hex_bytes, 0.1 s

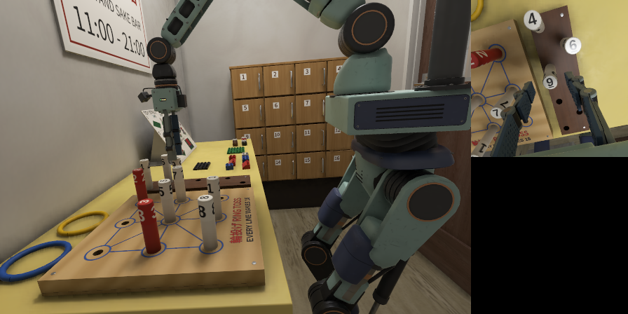R -197 140 698, -1 100 -1, 2 1 100, 56. Base. Camera 255, -2 24 97, 100 8 0

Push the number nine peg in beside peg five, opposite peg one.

7FE8018857F68067FBA71800800800
